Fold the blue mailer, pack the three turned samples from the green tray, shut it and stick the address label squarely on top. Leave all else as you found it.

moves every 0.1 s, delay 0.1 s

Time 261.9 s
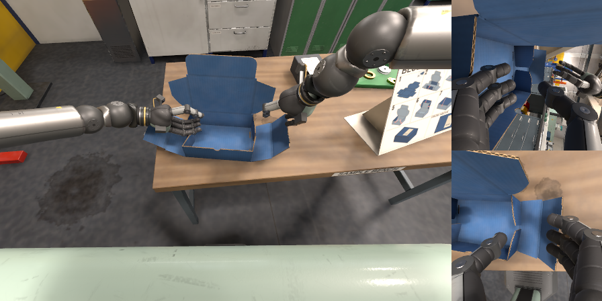C558 R538613353481589540598519506053t500464645i523535646m500535647r477535646e617525297 L475627359594529517530405496030t500525645i523470648m500477646r477479646e372562290 E499558

R526507499500497510500 Li500491500r500490501
R540510497499496515500 L499510499i500491500r500489501
R548512497499494518500 L500509499i500492500
R550515497500494519500 Li500493500r500488501
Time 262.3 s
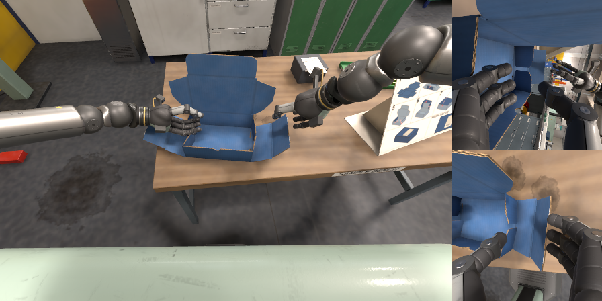C558 R549616352467586538594532509053t500463645i523535646m500535647r477535646e631535283 L475627359594529517530405497030t500525645i523472647m500477646r477479646e372562290 E499558

R546518498500494518500 Li500494500
R533529498500495515500 Li500494500r500487501
R518541500500497511500 Li500495500r500487502
R503547501500498507500 Li500496501
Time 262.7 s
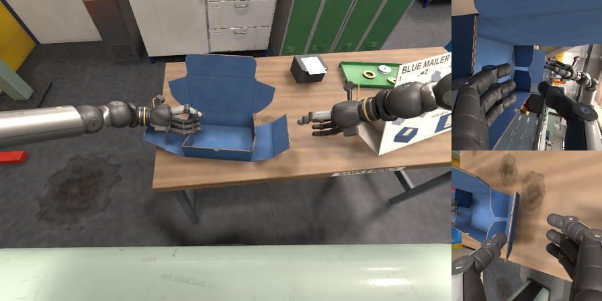C558 R567625351443574534582555517054t500463645i523535646m500535647r477535646e641549262 L474626359594529517530405497030t500525645i523472647m500477646r477479646e371562290 E499558

R491543501501498504500 Li500497501r500487502
R474525501501498504500
R461504503501499504500 Li500496500
R459486503 Li500496500r500488501
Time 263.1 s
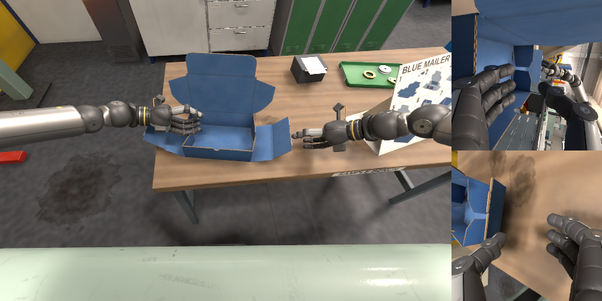C558 R563642351435569532576562520054t500463645i523535646m500535647r477535646e639553268 L475627359594528517529404497030t500525645i523475647m500477646r477477647e371562290 E499558

R463478502500500501500
R469479501
R473485501
R472488502e492493518
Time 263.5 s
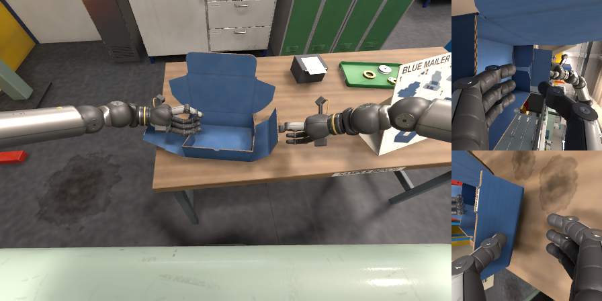C558 R548635352433567532574564520054t500464645i523535646m500535647r477535646e637552274 L475627359595528517529404497030t500525645i523477647m500477646r477477647e372563290 E499558

R469491502 Lr500488501
R464494502500500499500
R461497501500501496500t500499500
R463502499499504491500
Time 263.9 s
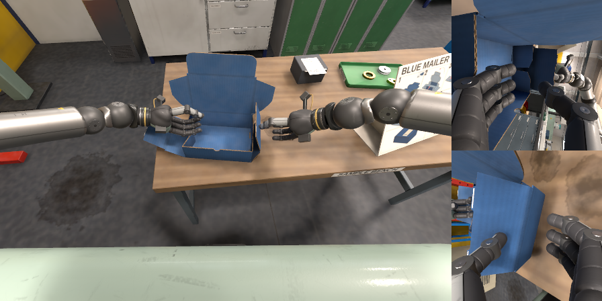C558 R534631353434567532574564520053t500464645i523535646m500535647r477535646e633551283 L475627359595528517529404496030t500525645i523477647m500477646r477476647e372563290 E499558

R468507497499506487500e470488539
R476509492500507483500
R484510489500507481500t500501500i500498500m500498500r500498500
R492512491501507483500t500503500i500499500m500499500r500499500 Lr500488500
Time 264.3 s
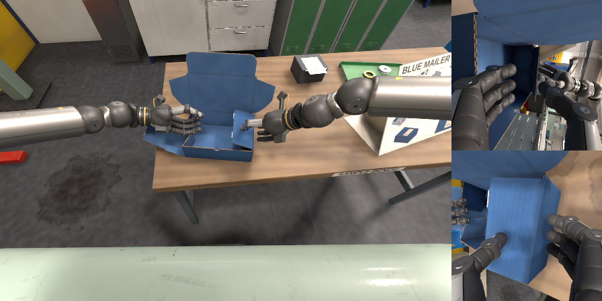C558 R521633352449578536586549514054t500463645i523535646m500535647r477535646e621546298 L475627359595528517529404496030t500525645i523477647m500477646r477476647e372563290 E499558

R497515496501506485500t500510498i500495499m500495499r500495499
R500516499501506486500t500520495i500490498m500490498r500490498
R501516501501506487500t500523494i500489498m500489498r500489498 Lr500488501
R501515501501506487500t500512497i500494499m500494499r500495499
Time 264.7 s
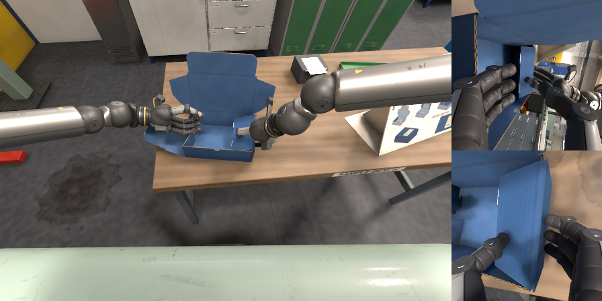C558 R519639350471587541596529506042t500470643i523531646m500530646r477530646e606542310 L475627359595528517529404496030t500525645i523477647m500477646r477477646e372563290 E499558

R500514500501506487500t500510498i500491499m500491499r500493499
R501511500502505488500t500508499i500490499m500491499r500492499
R502509500502504490500t500508499i500491499m500491499
R502507500502503494500t500508499i500491499m500491499r500493500 Li500493500
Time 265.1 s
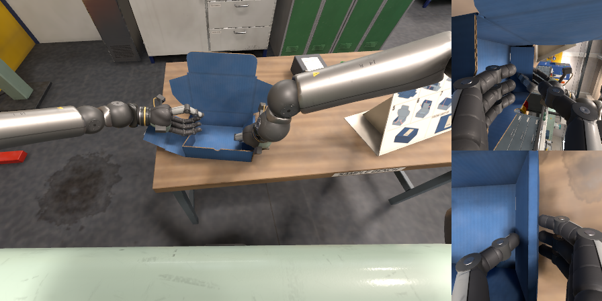C558 R520644350491589545599511498021t500483641i523522644m500521645r477521644e590541319 L475627359595528517529404496030t500525645i523477647m500477646r477477646e372563290 E499558

R503505500502502497500t500509499i500492499m500491499r500493500
R504504499t500509498i500491498m500491498r500493499
R505504500t500512496i500491498m500491498r500492498 Li500493501r500488502
R506504500t500513495i500491498m500490497r500492498 Li500493501
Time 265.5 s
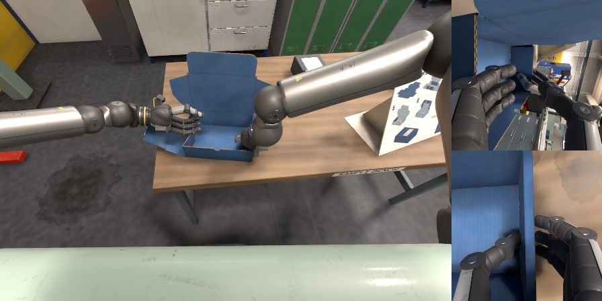C558 R521645350498588548600505495014t500485642i523517645m500517645r477517645e585541321 L475627359595528517529404496030t500525645i523477646m500477646r477476646e372563290 E499558

R506503500499499501500t500515495i500491498
R507503500t500516494 Li500493501r500489501
R507502500500499502500t500517493i500491497r500493497
R507503500500499502500t500518492r500493497 Lr500490501
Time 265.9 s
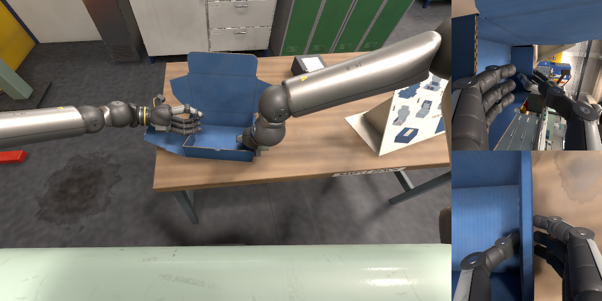C558 R522645350496588547600507496013t500484642i523515645m500515645r477515645e588541320 L475627359595527517529404496030t500525645i523477646m500477646r477476647e372563290 E499558

R508503500t500519492m500491497r500493497
R508503500499499500500t500520491i500491497r500492497
Rt500521490
Lr500490500
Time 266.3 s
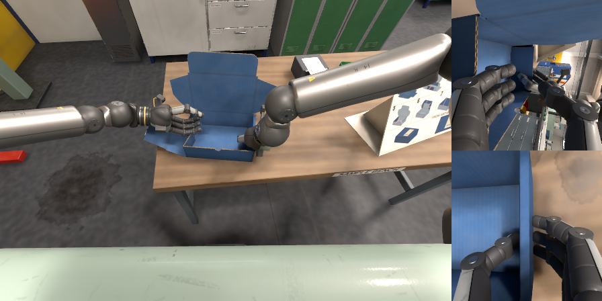C558 R523645350493588548600509498012t500484643i523514645m500514645r477514644e591542319 L475627359595528517529404496030t500525645i523477646m500477646r477476647e373563290 E499558

Rt500522489i500491496m500491497r500492497 Li500493501
Rt500522489 Lr500491500
Rt500523489i500490496m500491496r500492497 Lr500490501
Rm500491496
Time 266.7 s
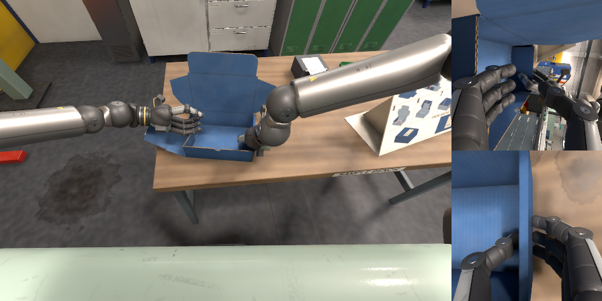C558 R523645350493588547600509498010t500486642i523513644m500513645r477513644e591542319 L475627359595528517529404496030t500525645i523477647m500477646r477477646e373563290 E499558

Rt500522489i500489496m500489496r500490496
Rt500519491r500490497
Rm500490497 Li500492501
R504501500500500501500t500520490r500490496
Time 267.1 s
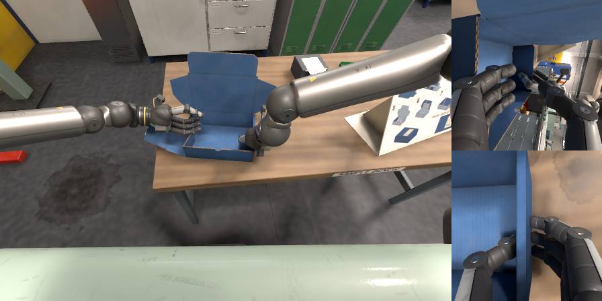C558 R523646350493588547600509498004t500489641i523511644m500511644r477511644e591542319 L475627359595528517529404496030t500525645i523477647m500477646r477477647e372563290 E499558

R503501500500498504500t500521489i500489496m500489496
R503500500500497507500r500489495
R502499500500496508500
R501498500501496508500e524502487
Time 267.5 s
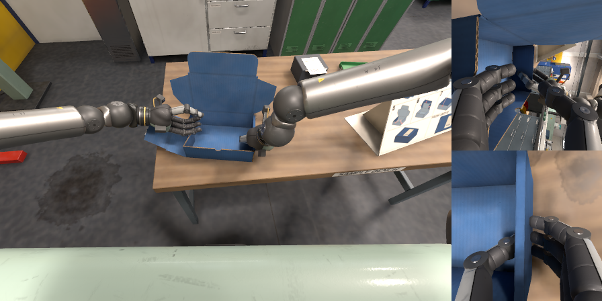C558 R523645350488587547599514500004t500489642i523511644m500511644r477510644e596543316 L475627359595528517529404496030t500525645i523477647m500477646r477477647e372563290 E499558

R501497501501497506500 Lr500489501e503504503
R500496501501498504500
hold
R500499500500499502500t500522489i500491497m500490497r500490496
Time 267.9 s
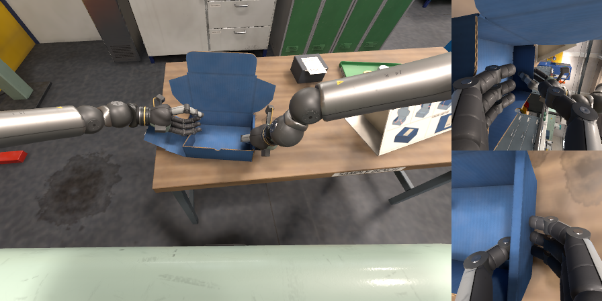C558 R523645350479586547598521505005t500488642i523511644m500511644r477510644e603543313 L475626359595528517529404496030t500525645i523477647m500477646r477477647e372562290 E499558

Rt500516492i500494498m500493498r500493497
Rt500515493m500494498
R499500500500501499500t500515493i500494498
R498502500499504494500t500516492m500493497
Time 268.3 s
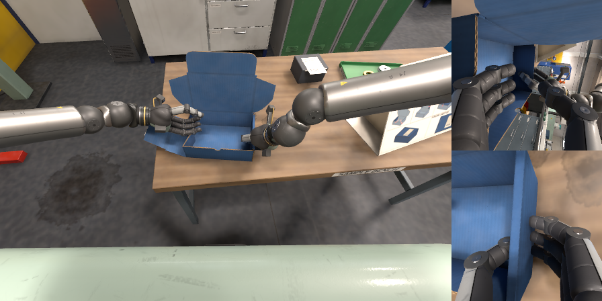C558 R523645350478585547597522505005t500488643i523511644m500511645r477511644e604543312 L475626359595528517529404496030t500525645i523477647m500477646r477477647e372562290 E499558

R497503500499506489500
R497503500499507486500t500519490i500492497m500491496r500490496
R497505500498507485500t500521489i500490496m500489496r500488495
R497507500498508485500t500521489i500489496
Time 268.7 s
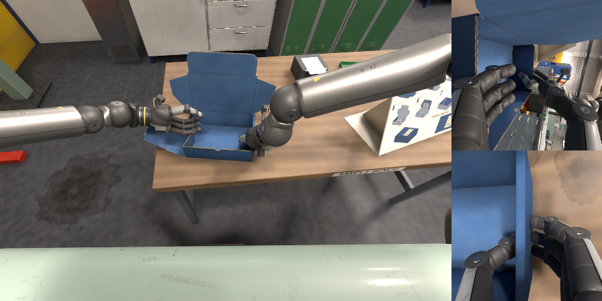C558 R523645350494588548600509498004t500489642i523512645m500511645r477511644e589541319 L475627359595528517529404496030t500525645i523477647m500477646r477477647e372562290 E499558

R498508499499508487500i500488495m500488495r500487494
R498508499499506489500t500519490e457503508
R499509499498504492500e469499504
R500508499t500520489i500488495r500488496
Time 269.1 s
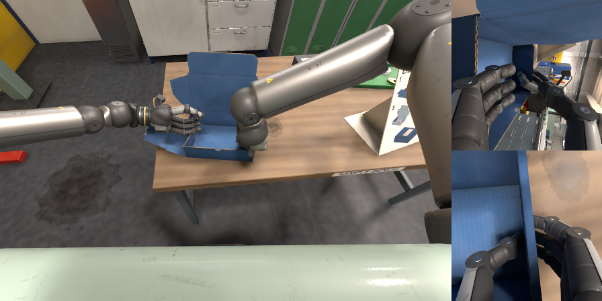C558 R522646351515587546599489487003t500491641i523512645m500512645r477512644e569539324 L475627359595528517529404496030t500525645i523476647m500477646r477477647e373562291 E499558

Li500493500
hold
hold
R502507498503498503500 L499498494t500497500i500500501m500502500r500498501
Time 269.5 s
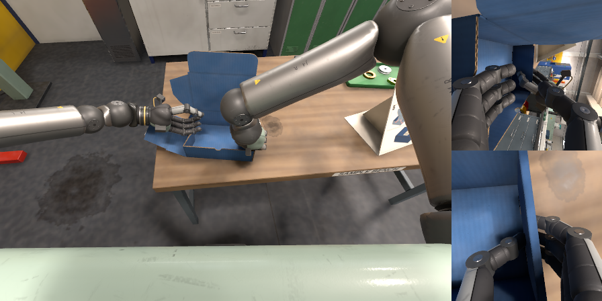C558 R522645351519587546598486486003t500492641i523513645m500513645r477513645e565538325 L475626359595528517529404496030t500525645i523477646m500477646r477477647e372562291 E499558

R503506498507495507500 L502488491496498501500t500495500i500503500m500504500r500503500
R504505497509494508500 L518487492491491505500t500495500m500504500r500505500
R504504497510494508500 L535491495487484510500t500495500i500506499m500504500r500506499
R504504497510495509500 L543500497484481513500t500495500i500505500m500504500r500506500e515486520
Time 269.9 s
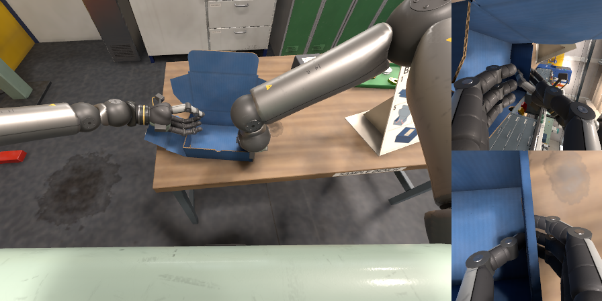C558 R523645350510584554599494490003t500492641i523514646m500513645r477513645e571538324 L478623356592532520532405504023t500521645i523478647m500480646r477478647e371559288 E499558

R504503498509495508500 L545505500483480514500t500495500i500505500m500504500r500505500e527485532
R504502498506496505500 L546507504484481514500t500495500i500504500m500504500r500505500
L547507507486483513500t500495500i500505500m500504500r500505500
L546507510489486511500t500495500i500505500m500504500r500505500
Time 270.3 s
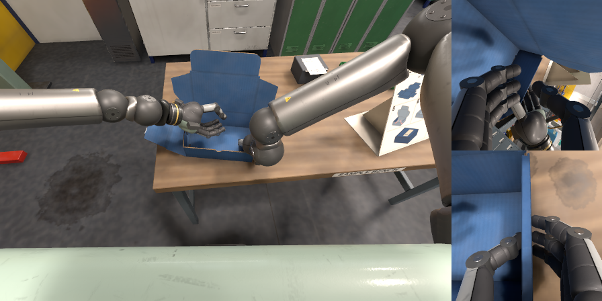C558 R523646350498577564600505497004t500491642i523514646m500512645r477512644e578541322 L496626357576556533544418537014t500516645i523484646m500484646r477485647e381554300 E499558

Rt500521487m500488495r500490496 L544507511491488508500t500495500i500505500m500505500r500505500
L537507508494492506500t500495500i500505500m500505500r500505500e548495527
L530507505496495504500t500495500i500505500m500505500r500505500e539497519
L524506503t500495500i500505500m500505500r500505500
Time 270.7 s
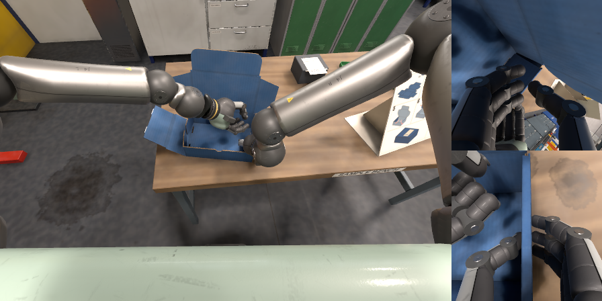C558 R523645350498577564600505497004t500491642i523513646m500512645r477511644e578540322 L514629361562569536545430556003t500510645i523489647m500490646r477491647e402551314 E499558

L520505500t500497500i500505500m500505500
L512503499t500496498i500502499m500502499r500503499
Lt500492497i500503499m500503499r500504499
Ri500484493r500491497 Lt500495498i500501499m500502499r500502499
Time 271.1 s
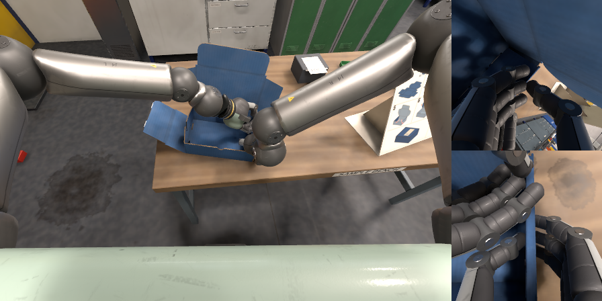C558 R523645350498577564600505497003t500492641i523515646m500513645r477511644e579540322 L522631362560571537545432558000t500508645i523495646m500493647r477495647e411551318 E499558

hold
Rt500518490i500486494m500488496r500492498
Rt500513493i500489495m500491497r500495499 L502501499t500497498m500502499
Rt500509495i500491496m500493498r500497500 L503501499t500498499m500502500
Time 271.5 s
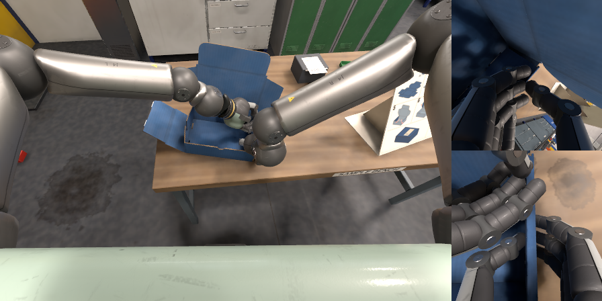C558 R523645350498577564600505497003t500492641i523515646m500513645r477511644e579540322 L522631363560571537545432558000t500506645i523496645m500493646r477497646e411551318 E499558

Rt500507497i500491497m500495499r500499500 L503503498
Rt500505498i500491497m500495499r500499500 L501506498
Rt500503499i500491497m500496499 L499509498m500501500
Rt500502499i500491497r500500501 L498512497t500497498
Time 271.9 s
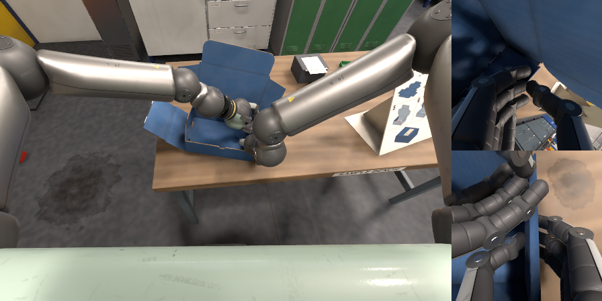C558 R523645350498577564600505497005t500492641i523517647m500514646r477512645e579540322 L523632362560571537545432558000t500507645i523496645m500494646r477497646e411552319 E499558

R498502499500500500500t500502499i500492497m500496499 L497515497m500498501
L497517497t500496498
Rt500502499m500497499 L497518497m500495502
Rt500501500r500498499 L497517497t500495498m500496502
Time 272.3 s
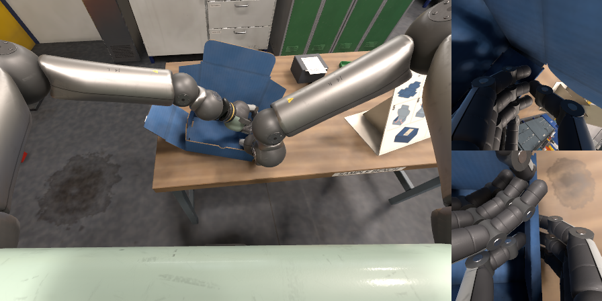C558 R523646350498576565600505497006t500491641i523517647m500515646r477513646e578541323 L522634362561570537544431557000t500510645i523496645m500497644r477505642e411554319 E499558

L496516498t500492497i500501500m500499501r500492504
Lm500501500
Rm500497499r500500499 Lt500490497
hold
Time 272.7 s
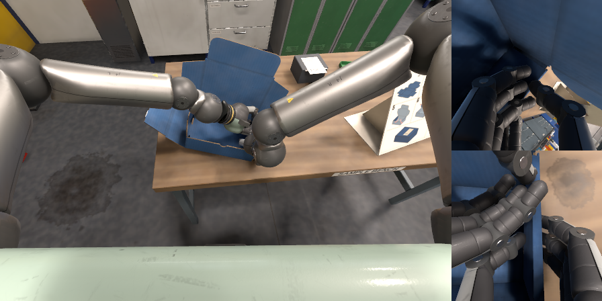C558 R523646350498576565600505497006t500491642i523518647m500515646r477512646e578541323 L522635362562569537543430557001t500512646i523496645m500493646r477507641e410555319 E499558

hold
Rt500508496i500488496m500493498r500496499 L494504501t500489497m500502500
Rt500517490i500482493m500488495r500490496 L491495504
Rt500521487i500481493m500486495r500488496 L484488503
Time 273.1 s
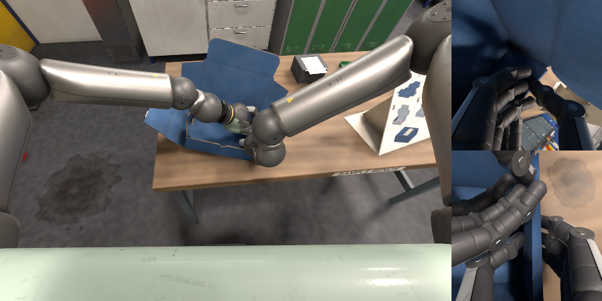C558 R523646350498576565600505497006t500491642i523517646m500514646r477512645e578541323 L522634362561570537544431557000t500511646i523497645m500495646r477506641e410554318 E499558

R500500498t500523486r500488495 L475482500
R501499498i500486495 L463479495t500500499i500495501m500499500r500493502e468481485
R500498498t500518490i500490496m500491497r500490496 L457481491t500510500i500487501m500491500r500485502
R500497498t500506497i500496499m500497499r500497499 L471489493t500517500i500483501m500488499r500482501
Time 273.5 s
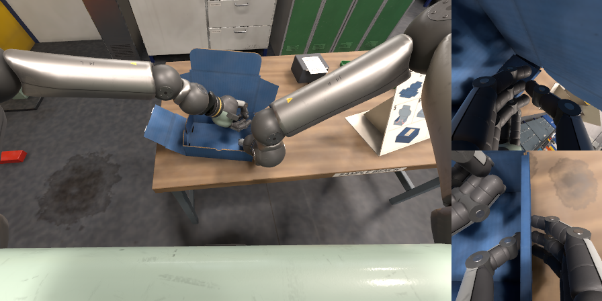C558 R523645350498577564600505497004t500490642i523513645m500512645r477511645e578540322 L511628361560571537545432558000t500507645i523496646m500492647r477498645e401548313 E499558

R500498498t500499500i500500499m500500499r500501500 L490497497i500486501m500488500r500485501
Ri500501500m500501500 Lm500492500r500491500
Lt500505500i500496500
Rt500500499i500501500m500501500r500501500
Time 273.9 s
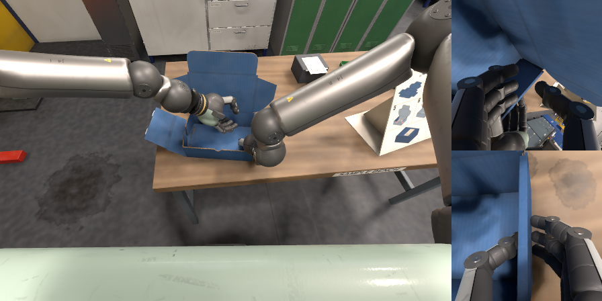C558 R523645350498577564600505497008t500488643i523514645m500513645r477513645e578540322 L504625360560571537545432558024t500521645i523479647m500480647r477480647e394546310 E499558

Rt500498500i500503500m500503500r500503500 Lr500499500
Rt500491500i500507500m500508500r500508500
Rt500488502i500508501m500508501r500509501
Rt500490502
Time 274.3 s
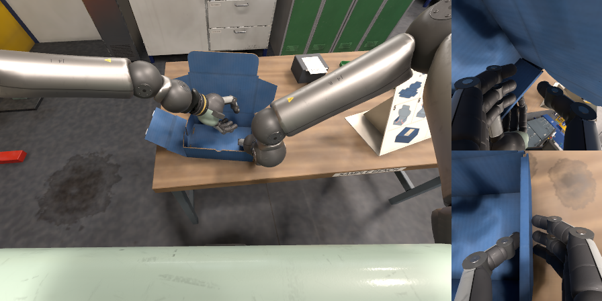C558 R523645349498577564600505497014t500485643i523517646m500517646r477516645e578540322 L504625360560571537545432558028t500524645i523478647m500478647r477478647e394546310 E499558

Rm500503501
Ri500502500m500502500
R500497499 L496498498t500501500i500499500m500499500r500499500
R500486498496500500500i500501500m500501500 L478493494502504501500t500505500i500495500m500495500r500495500
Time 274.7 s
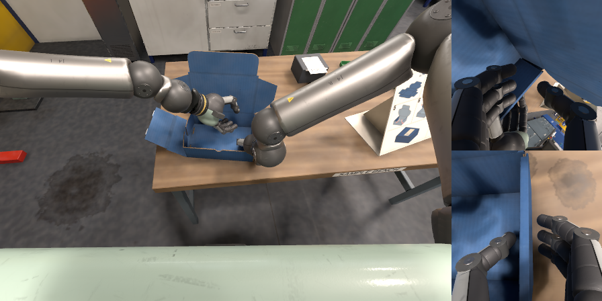C558 R523645349498577564600505497029t500476644i523523646m500522647r477523646e578540322 L504625360560571537545432558028t500524645i523478647m500478647r477478647e394546310 E499558

R499473497492500500500 L459488490505508503500t500508500i500492500m500492500r500492500
R498460497488500500500 L449486488509514504500t500511500i500490500m500489500r500489500
R496455497484501499500i500499500m500499500r500499500 L447488487511518505500t500510500i500491500m500491500r500491500
R484466501477501499500t500503500 L447489489512519506500e464492461
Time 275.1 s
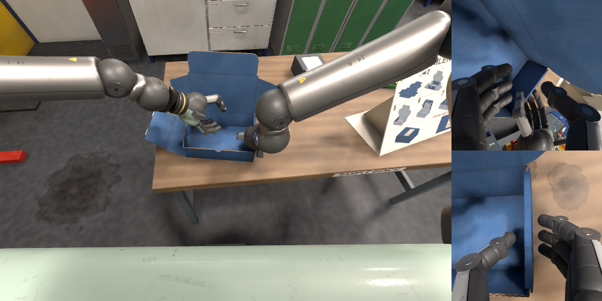C558 R523635349498583556600505496030t500476645i523523646m500523646r477523646e583531319 L489621357562571535554430547042t500530645i523471647m500471647r477471647e381544300 E499558

R469482506471501499500t500500501 L448490491512520506500e469493462
R460493508468501499500t500503500i500499500m500498500r500499500 L448494498511519506500e476497467
R461500507470500499500t500499500m500499500r500500501 L447498504510517505500e483499473
R474519503480500500500 L446500507510516505500e486499477
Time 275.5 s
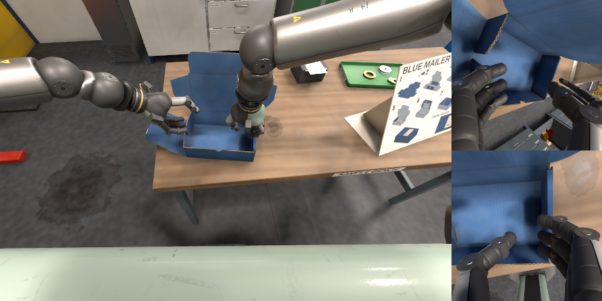C558 R512626350500598519600501493028t500477645i523522646m500522646r477522646e576525319 L466618353565570529569430516053t500537645i523465647m500465647r477465647e367542283 E499558

R489537500491500501500m500501500 L448499509509515505500
R499546498 L450499510509514505500
R502545499 L452500510509514505500
R501535499 L457501509508512504500
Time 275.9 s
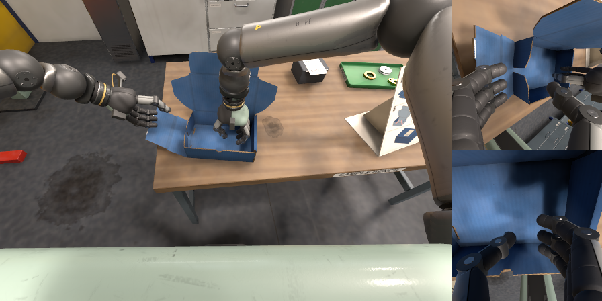C558 R505640351500600499600499493028t500476645i523522646m500522646r477522647e566536323 L443618357566571524574434489054t500537645i523465647m500465647r477465647e363542274 E499558

R500524499 L465500507506510503500
R501517499 L481500503503506502500
R502516498r500501500
R502517498i500500501
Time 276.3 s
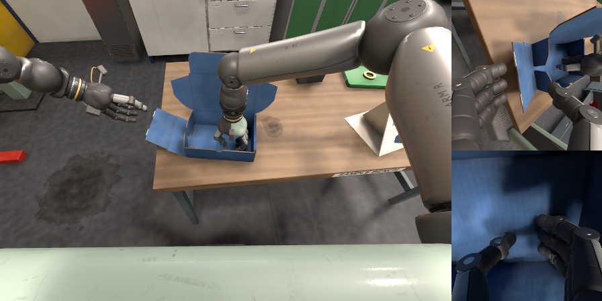C558 R505650351500600500600500493028t500476644i523522646m500523646r477522646e564542325 L428619360567571521574439472054t500537645i523465647m500465647r477465647e362542273 E499558

Ri500501501m500501501
Rt500505499i500498500m500498500r500498500
Rt500511497i500495499m500495499r500495499
Rt500516495i500492498m500492498r500492498
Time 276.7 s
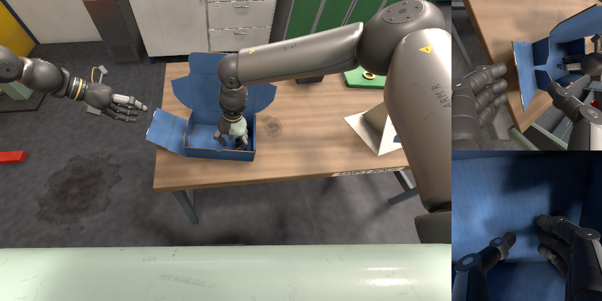C558 R504651352500600501600500493029t500476644i523522646m500523646r477522646e563543326 L428619361566572521574439472054t500537645i523465647m500465647r477465647e362542275 E499558

Rt500517494i500491498m500491498r500491498
Rt500513496 L502499501
Rt500503499i500497501m500497501r500497501 L502499502
Rt500485506i500509505m500508505r500509505
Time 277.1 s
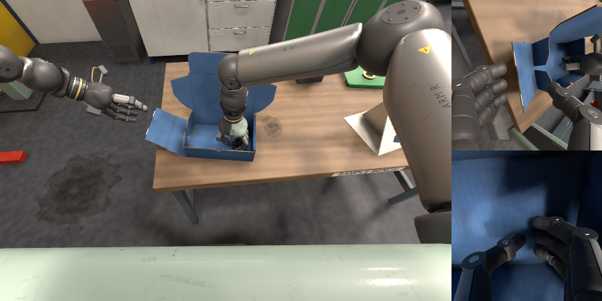C558 R505651352502600500600498493007t500491639i523515642m500516642r477515642e563543326 L428619361566572521575439473054t500537645i523465647m500465647r477465647e362542275 E499558

Ri500511506m500510506r500511506 L501500501
Rt500485505i500512506m500511506r500512506
Rt500487504i500511505m500510505r500511505
Rt500488503i500511504m500509504r500511504
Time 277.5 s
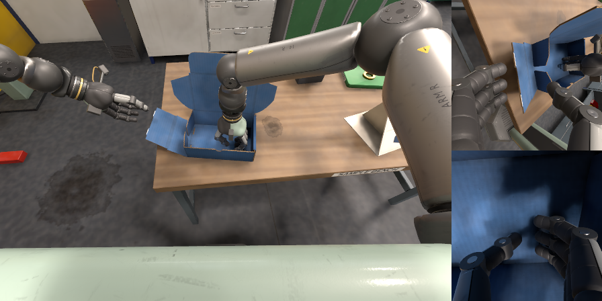C558 R504651352501600501600499493019t500483643i523519645m500519645r477519645e563543326 L429619362566572521574439473054t500537645i523465647m500465647r477465647e363542275 E499558

Rt500489503m500509504
R501500500500500500500t500490503i500510503r500511504
Rt500490503i500511503m500509504
R502502500t500496501i500506501m500507502
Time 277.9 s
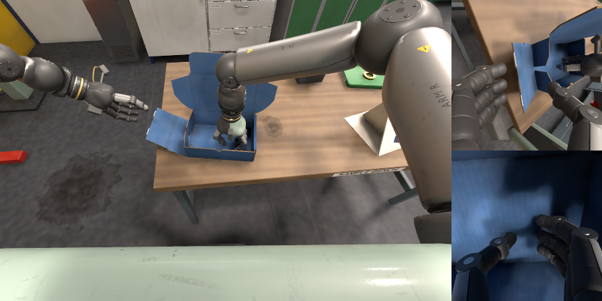C558 R504650352502600500600498493031t500474645i523524648m500523648r477524648e562542325 L429619362566572521574439473054t500537645i523465647m500465647r477465647e363542275 E499558

R503503499t500502500i500499500m500504501r500504501 L501498498
Rt500504499i500497499m500503500r500503500
R504505499t500505499i500495498m500502500r500502500
R506511497500500502500i500495498m500502500r500501500 L500499497
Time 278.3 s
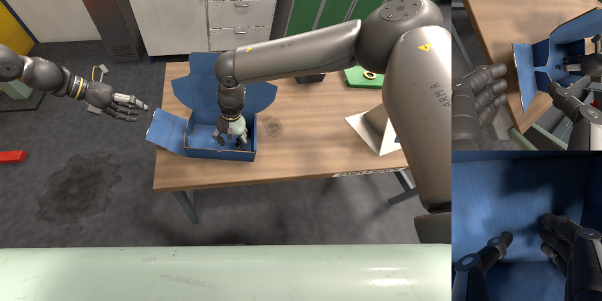C558 R504650352502600500600498493036t500472646i523527648m500526648r477526648e562542325 L429619361566572521574439473054t500537645i523465647m500465647r477465647e363541274 E499558

R506514496t500503499m500501500r500501500 L500498496
R500499500500500499500t500503499r500501500 L502500501
Rt500504499m500501501r500501501
Rm500499500r500498500
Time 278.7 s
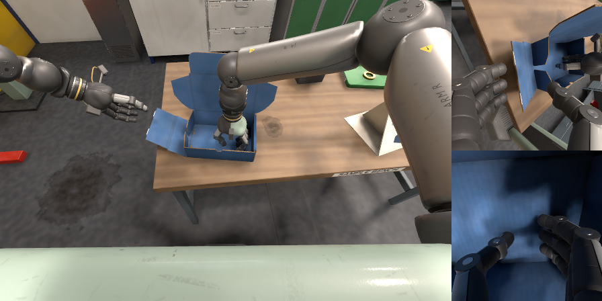C558 R504650352502600500600498493033t500474645i523523647m500525647r477526647e562542325 L429619361566572521575439473054t500537645i523465647m500465647r477465647e362542274 E499558

R501499498t500501500m500498499r500497499
Rm500497499r500496499
R502502497 L500498498
R504509495500500502500 L500498496
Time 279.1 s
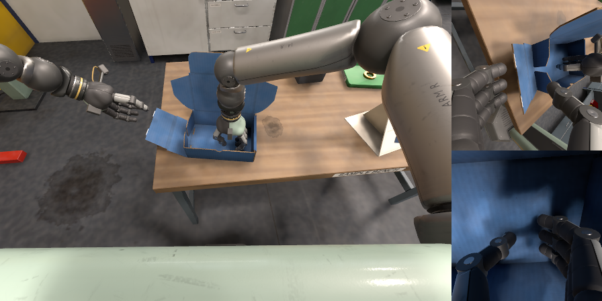C558 R504650351502600500600498493030t500476645i523523646m500524647r477523647e562542324 L429619361566572521574439473054t500537645i523465647m500465647r477465647e363541273 E499558

R505514494500500503500 L500497494501500501500
R505514494
R503514494
Rr500501502
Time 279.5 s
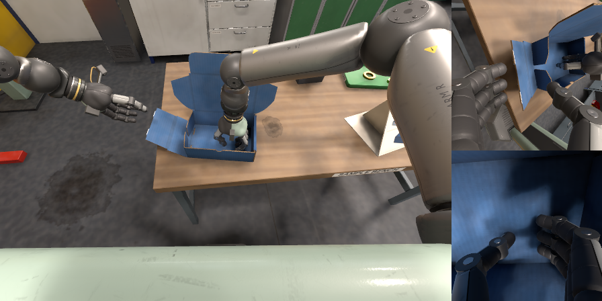C558 R504651352499600502600501493028t500475645i523521646m500521645r477521645e565543325 L428618360566572522575440472054t500537645i523465647m500465647r477465647e362542273 E499558

Ri500502501r500502502
Rm500502502 L496501500
Rt500502501i500502502 L485506501501499501500
Rr500503503 L477516502502498503500
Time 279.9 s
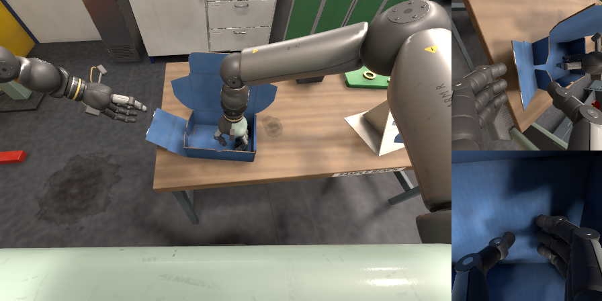C558 R504650352499600501600501493028t500475645i523521646m500521645r477521645e565543325 L428618360566572522575440472054t500537645i523465647m500465647r477465647e362542273 E499558

L480531502503497504500
Ri500503501m500503502 L489544501502497505500
Rt500502500i500503501 L497549500501498505500
Rm500503502 L510542499
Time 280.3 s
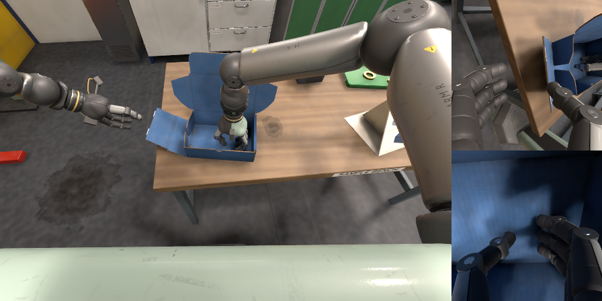C558 R504650352499600501600501493028t500476645i523521646m500521646r477521646e565543325 L420631361561575526579445473054t500537645i523465647m500465647r477465647e362546273 E499558

Rr500504503 L529521498500500499500
L539500498500502495500e507503512
Rt500502500m500504502 L537487498500504491500e505500509
Ri500504502 L530481499499504490500
